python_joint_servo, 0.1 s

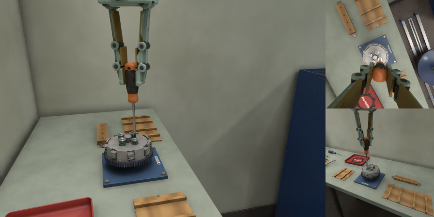R joints 1 31 102 0 47 81, 776 -13 268, 0 0 -100, -99 -15 0, 31. Torso joints 153. Base. Camera 429 524 395, 42 -85 -32, -90 -44 0
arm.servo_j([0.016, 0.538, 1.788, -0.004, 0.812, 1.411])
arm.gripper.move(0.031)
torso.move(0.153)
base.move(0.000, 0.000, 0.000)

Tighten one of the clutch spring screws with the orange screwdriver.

arm.servo_j([0.018, 0.539, 1.790, -0.005, 0.810, 1.768])
arm.gripper.move(0.021)
